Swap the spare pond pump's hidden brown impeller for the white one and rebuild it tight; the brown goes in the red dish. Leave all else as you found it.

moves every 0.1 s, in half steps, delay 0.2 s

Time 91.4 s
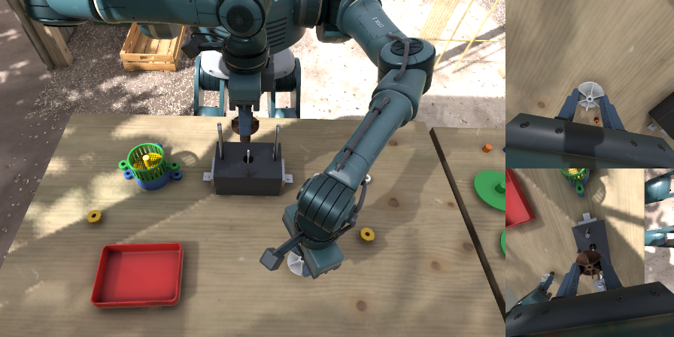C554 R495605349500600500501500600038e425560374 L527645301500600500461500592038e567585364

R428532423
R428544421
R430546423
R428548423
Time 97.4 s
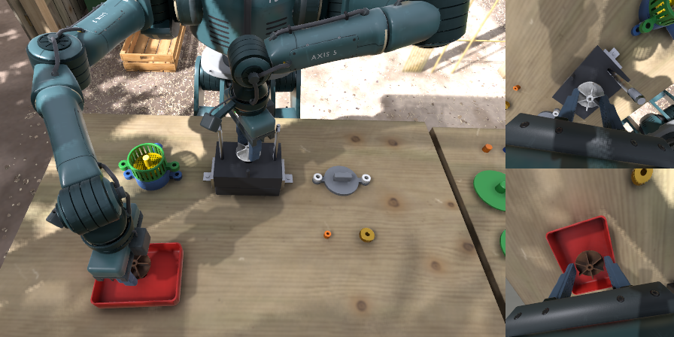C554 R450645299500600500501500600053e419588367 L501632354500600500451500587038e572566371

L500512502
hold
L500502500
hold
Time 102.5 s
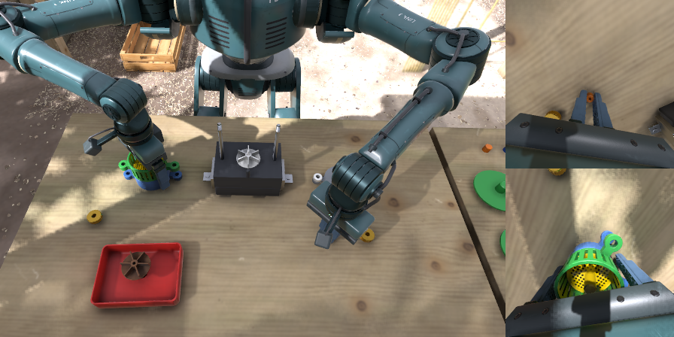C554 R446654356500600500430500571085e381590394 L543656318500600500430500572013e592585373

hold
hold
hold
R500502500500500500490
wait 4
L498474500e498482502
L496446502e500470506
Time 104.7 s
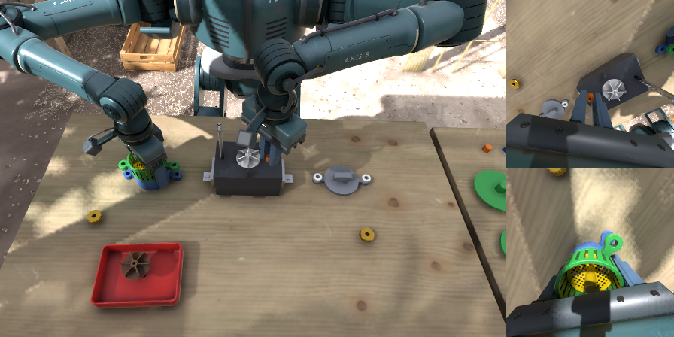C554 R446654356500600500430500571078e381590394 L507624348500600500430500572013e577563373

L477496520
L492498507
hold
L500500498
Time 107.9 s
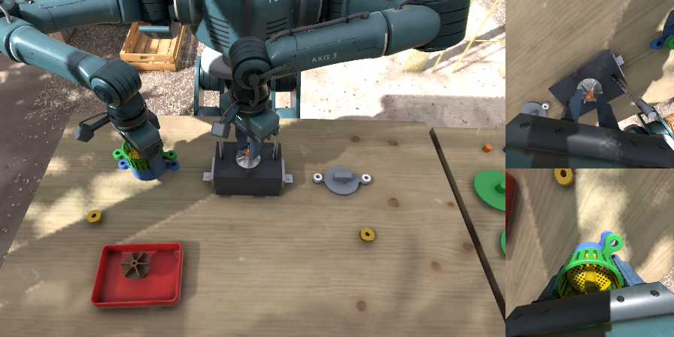C554 R446635356500600500430500571078e381584395 L501625354500600500434500575027e573565371

R510398499e518452495 L528398498500526500500
R522400500e525452488 L554418498500528500500
R542410499 L584456496500530500500
R564424499 L604492497500532500500
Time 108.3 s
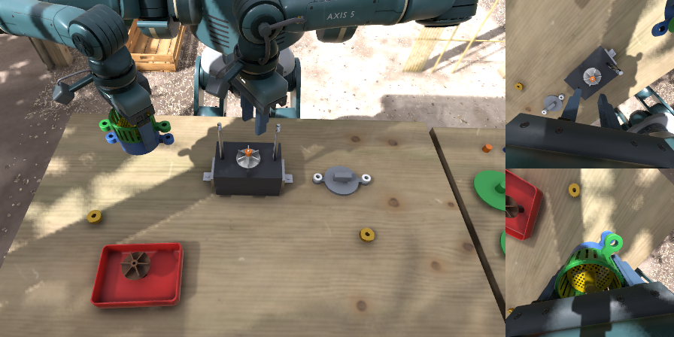C554 R448616356500600500430500571078e384575394 L507607354500600500447500585032e578558376

R582444498 L612520498500530500500
R594464497500502500500 L612536498500526500500e593538536
R598480497 L610546496500524498500e589540542
R602490497 L606554498500526498500e581546544
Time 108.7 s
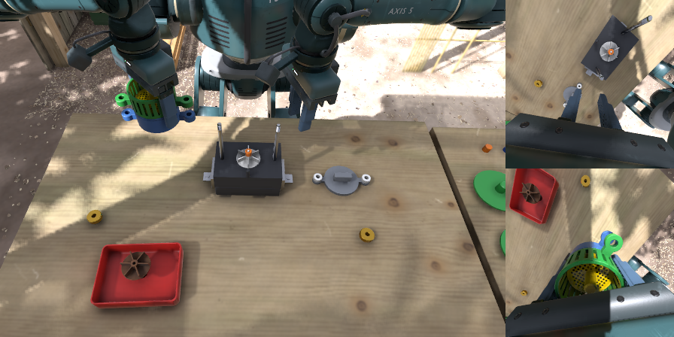C554 R464603356500600500430500571078e397566385 L530609353499600500467500595032e598565383

R604494499 L594568499500528500500e571554543
R602494499 L580584498500528500500e559554540
R596494497 L556596498500526500500
R588498498 L536602499500522500500
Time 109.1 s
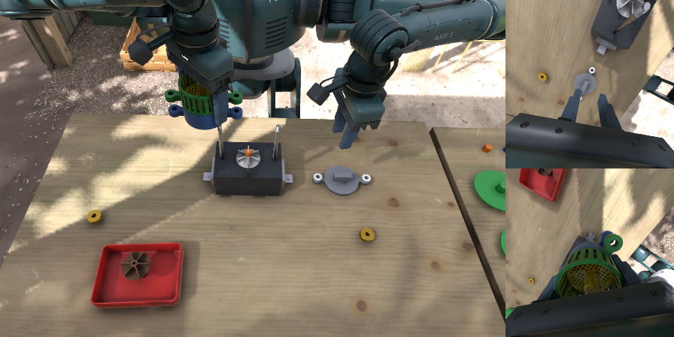C554 R489601356500600500430499572078e416561377 L552626353500600500489500599032e614576392

R562510498e555494488 L518588501500516500500
R534522500e528500494 L506564502500512500500
R512518499 L500534502
hold
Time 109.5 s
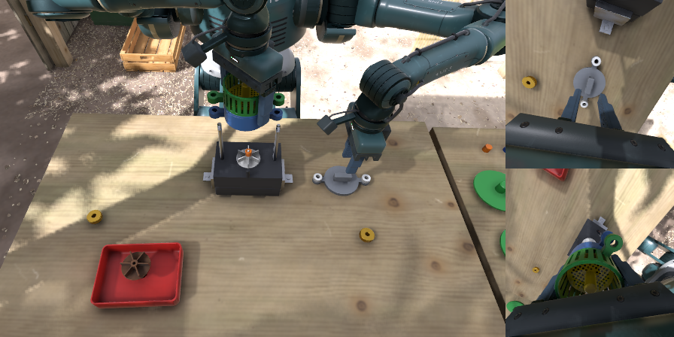C554 R500604356500600500430500572078e428559374 L556642353500600500500500600032e618584395

hold
hold
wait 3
R500508502 L498522498
R500518502 L496544496
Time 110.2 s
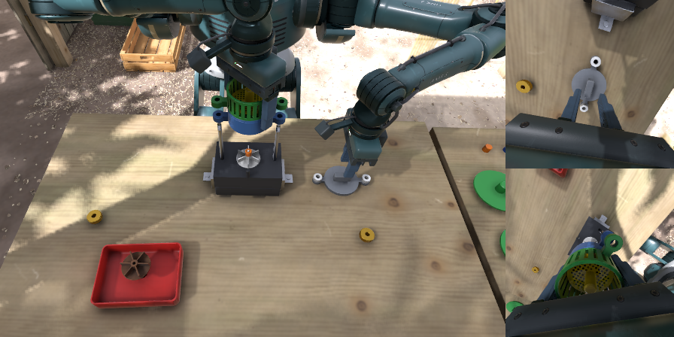C554 R501605355500600500430500572078e428560374 L556643353500600500501500600032e618585395

R500522500 L498550498
R500518500 L500542500
R498510500 L500524502
hold
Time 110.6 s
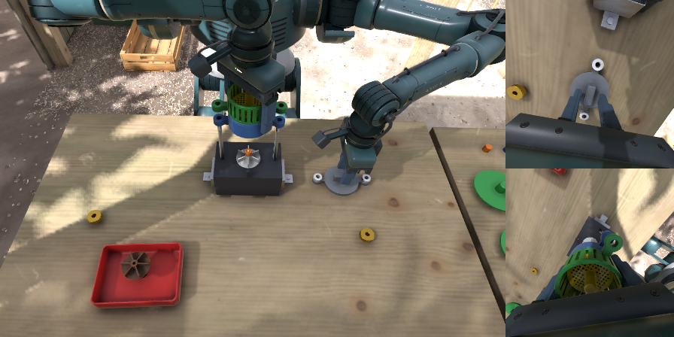C554 R501609356500600500430500572078e428561373 L556653353500600500501500600032e618589393

R500500500 L500500500
L500500500500500500476
hold
hold
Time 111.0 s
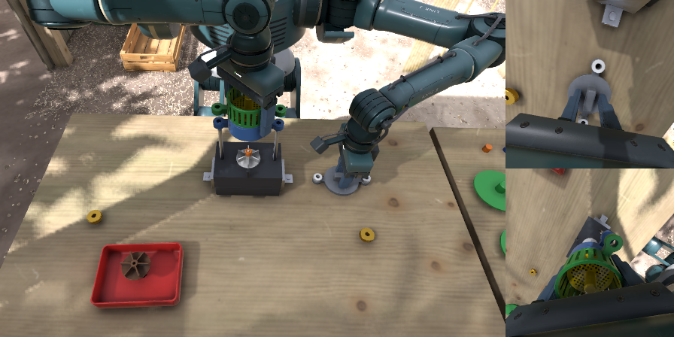C554 R501609356500600500430500572078e428562373 L555654353500600500501500600027e618589393

hold
hold
hold
hold
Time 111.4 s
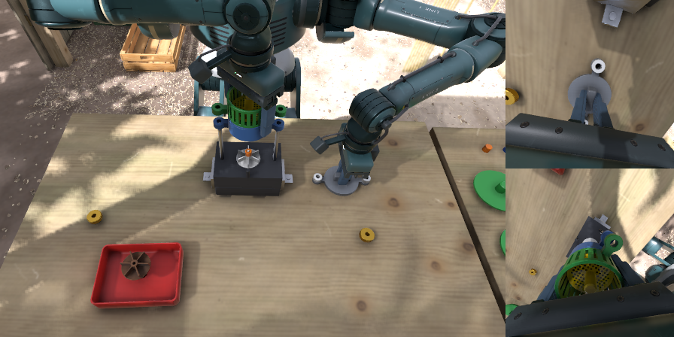C554 R501609356500600500430500572078e428562373 L555654353500600500501500600013e618589393

hold
R500520500
R500542500
R500554500
R500554500
R500554500
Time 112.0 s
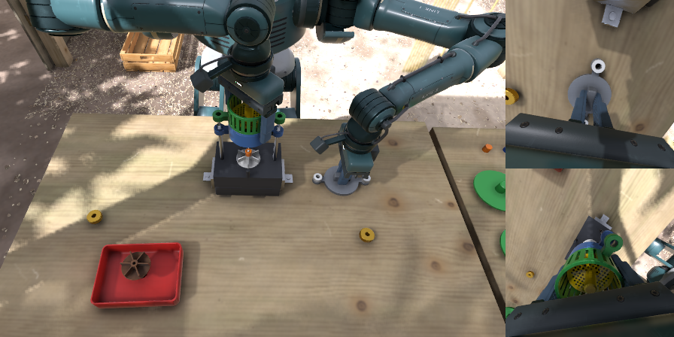C554 R501618356500600500430500572078e427565372 L555654353500600500501500600013e618589393

R500554500
R500552502
R500550500
R500542500e500510496
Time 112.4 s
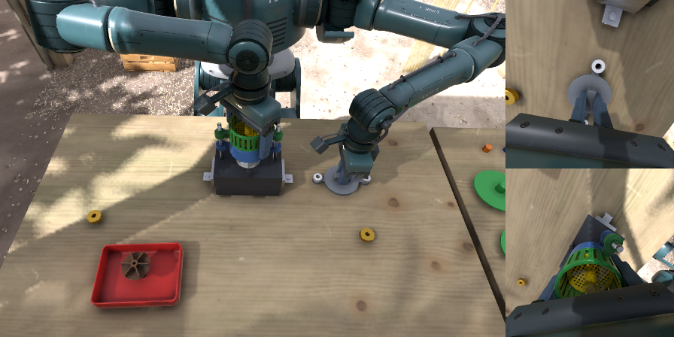C554 R501628356500600500430500572078e427571369 L555654353500600500501500600013e618589393

R498530500e502504498
R500512500e500504498
R500504500
hold
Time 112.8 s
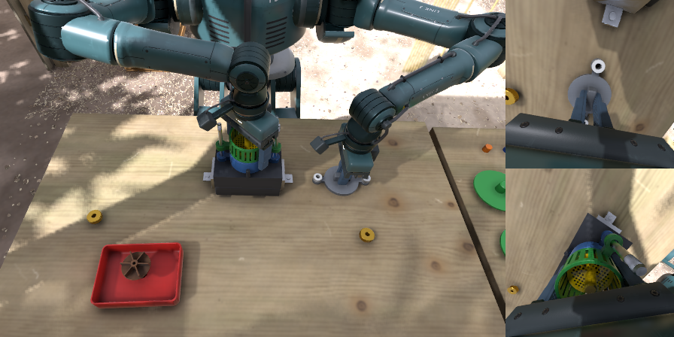C554 R500635356500600500430500572078e427573369 L555654353500600500501500600013e618589393

hold
R500500500
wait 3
R500500500500500500510 L500484498
R500496500500500500516 L500468498
R500474500 L500454500
R500444500 L500446500
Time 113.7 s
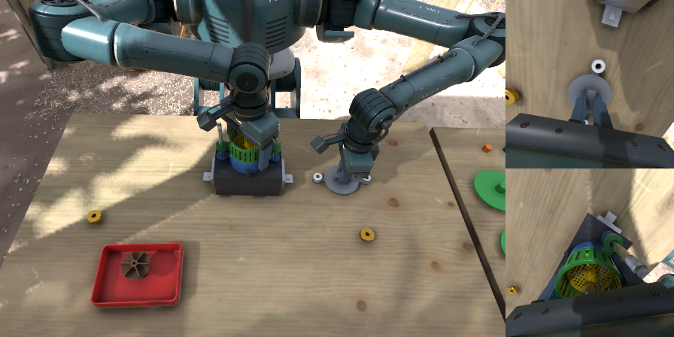C554 R501635356500600500430500572087e427573369 L555652353500600500501500600013e618588393

R500412500 L500442500
R498390500 L500442500
R488388497 L500442500
R473400494 L500442500e496474502
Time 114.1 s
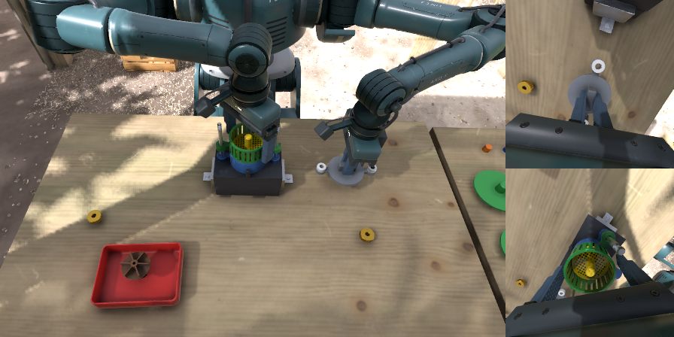C554 R500617356500600500430500572094e427566371 L555639353500600500500500600013e618584394

R449434484500490500500 L500440498e494470502
R426476475500480500460 L500442498500500498500
R410520468500474502460e429524513 L496442500
R401548467500472502460e421536516 L492442501
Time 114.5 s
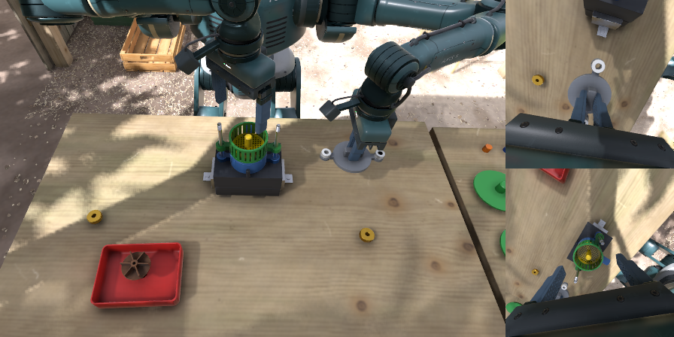C554 R493603353500600500427500568093e420562375 L556627353500600500501500600013e617579395

R400560469500474500463 L486444499
R400564469500476500500 L478448500
R401566467500476502500 L470452500
R401566467500474502500 L462458501
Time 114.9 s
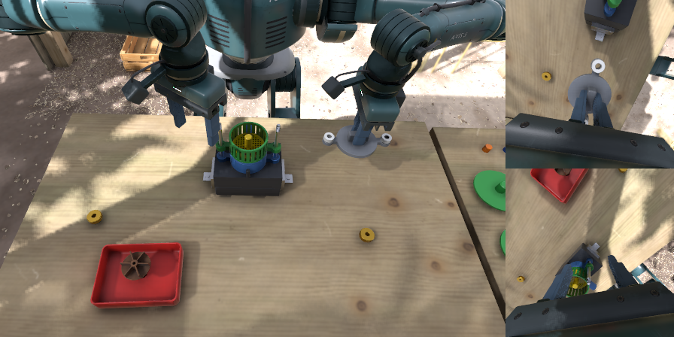C554 R472613346501600500415501553057e402571379 L553615353500600500501500600013e614573393

R401564467500474500500 L454466501
R402564469500476500500e450534534 L448472502
R402564469500476502500 L446482502
R402562469500476502500 L444488502
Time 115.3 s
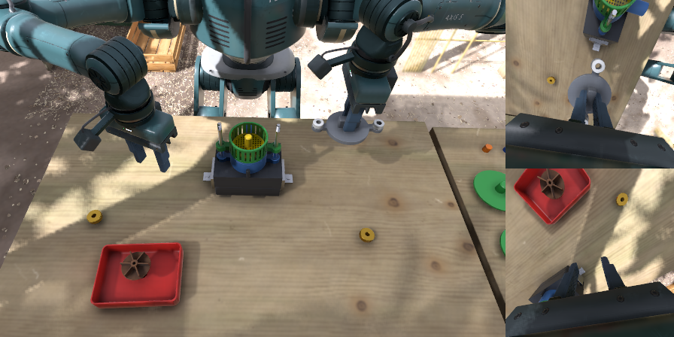C554 R451627339501600500407500536042e390581386 L544607353500600500501500600013e607568388

R404564469500474500500 L442494502e458480477
R408562468500476500500 L442498500e456480479
R426548475498480500500 L442500500
R447534484498486502500 L444500502
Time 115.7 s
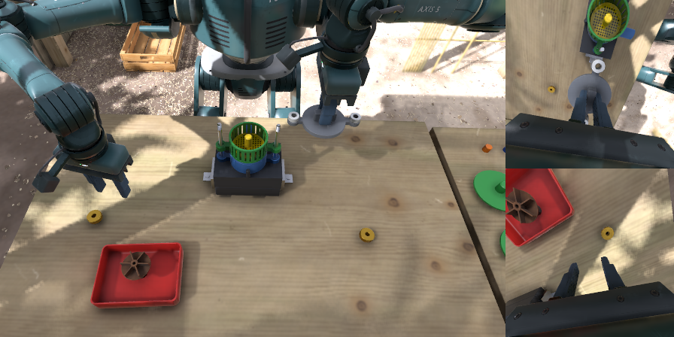C554 R430641332500600501402500518042e383588392 L532604353500600500501500600013e597564383

R471518492 L442500502
L442500502
R500498498500500500500 L442500502
R502498500 L442498502e451486485
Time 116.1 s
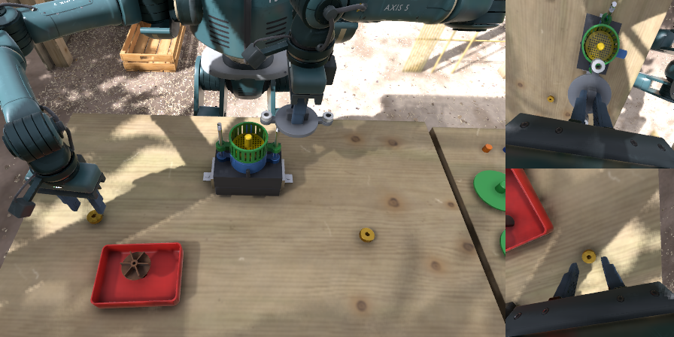C554 R420647329500600500400500510042e381590393 L519604353500600500501500600013e587562378

L442500502e449486488
L446500502e451490489
L454500501
L464498501
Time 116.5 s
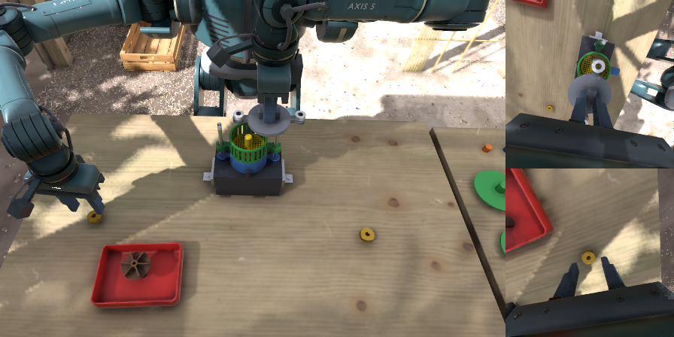C554 R420647329500600500400500510042e381590393 L507604354500600500501500600013e576560375

L480500501
hold
hold
hold
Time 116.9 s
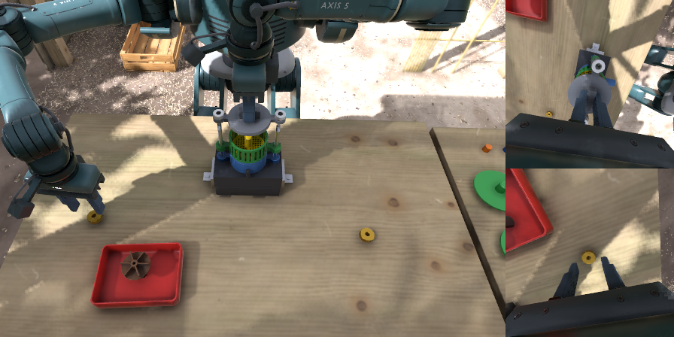C554 R420647329500600500400500510042e381590393 L501604354500600500501500600013e572560374

L500500500500502500500
hold
hold
R500520500500498500500 L500508500
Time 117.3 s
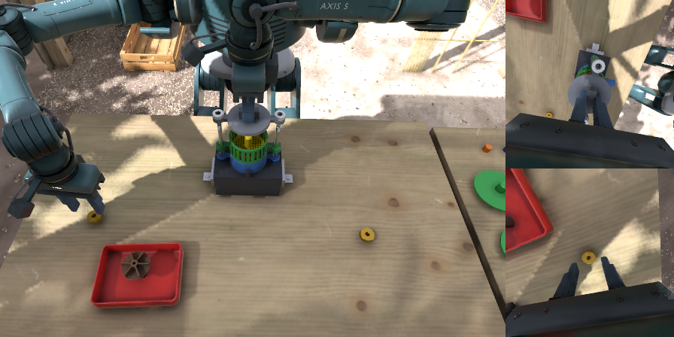C554 R420647329500600500400500510042e381590393 L501604354500600500501500600013e572560374

R502538498 L500518500
R502544498 L500522500
R502534498 L500518500
R500520500 L500510502
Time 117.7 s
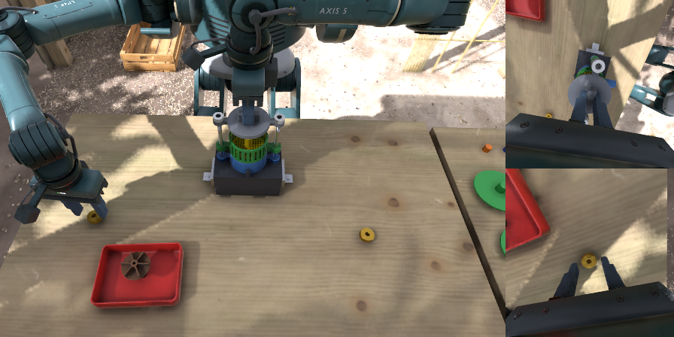C554 R420653328500600500400500509042e381592392 L501607354500600500501500600013e572561373

L500506500
R500502500
R500500500500500500476
hold
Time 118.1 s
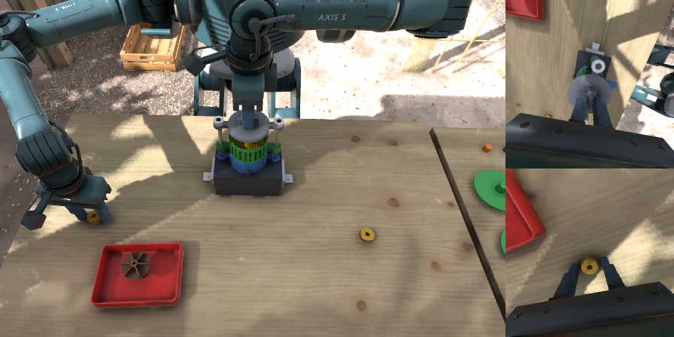C554 R420656328500600500400500509042e382593392 L501609354500600500501500600013e572562373

R500500500
hold
hold
hold
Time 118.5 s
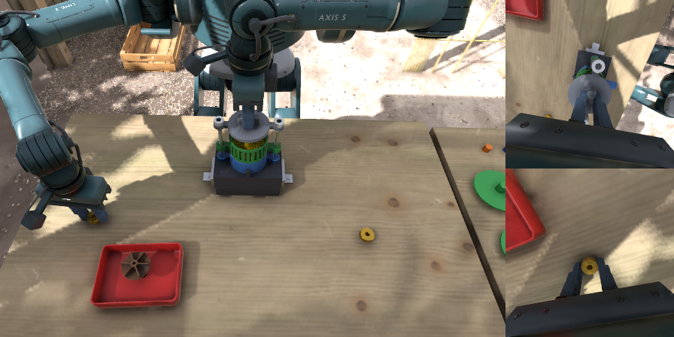C554 R420656328500600500400500509028e382593392 L501609354500600500501500600013e573562373

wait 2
L500518500
L500534500
L500536500
L500526500
L500512500
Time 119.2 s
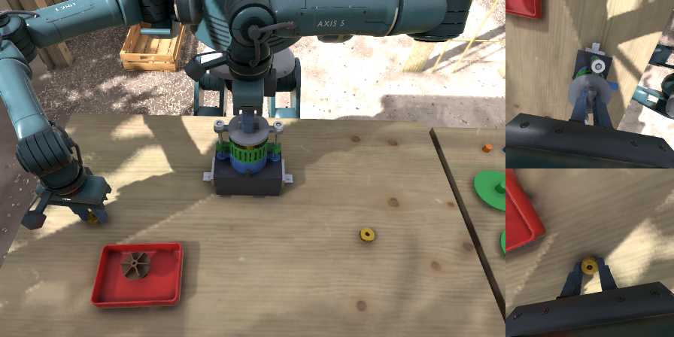C554 R420656328500600500400500509028e382593392 L501614354500600500501500600013e573564371

hold
L500502500
hold
R500496500500498500500 L500502500502500500510
R504472502500496500500 L500502500502500500509e498494502
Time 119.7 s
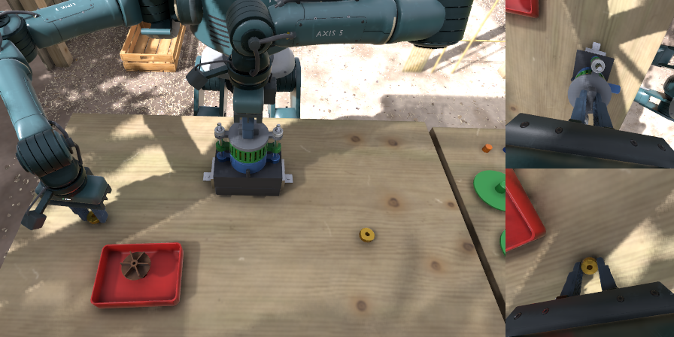C554 R420656328500600500400500509028e382593392 L501616354500600500501500600013e573565371

R512442505500490500500 L500498500500500500516
R539424515500482500500 L502472500
R566422527500476500500 L506448496
R587426534500474500500e519466483 L521434484
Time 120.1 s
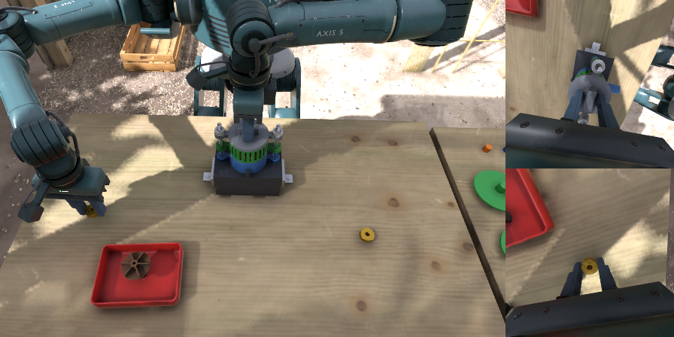C554 R424646330500600500400500501028e382590392 L501614354500600500501500600032e573564372

R593432538500474500500e527460478 L536434477500494498510
R597434539500472500500 L542458477500470498500
R595436539502474500500 L538486477500444500500
R595434537502474498500 L540504475500418500500e527488514
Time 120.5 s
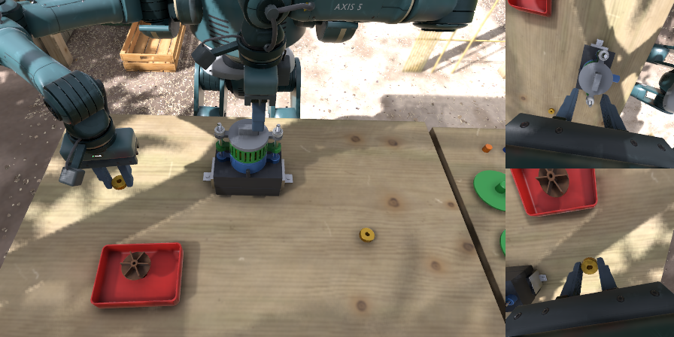C554 R443631338500600499402499481028e387582388 L507601350500600500492500600042e576560375

R595434537500474498500 L546512473500400498500e529486518
R595436539500474500500 L556522468500394498500e535494518
R597436539500474500500 L567534461500392498500e543504515
R595436537500476500500 L575540457500392500500e545508515
